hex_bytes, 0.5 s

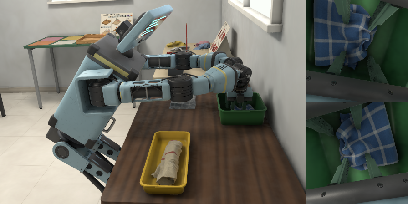R 371 611 1431, 3 97 23, 99 0 -12, 38. L 367 617 1510, -2 98 -22, -99 1 12, 50. Base. Camera 645, -2 35 93, 100 6 0

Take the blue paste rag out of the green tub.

7FA841818800800800A6880680182B800800800AB1800800800
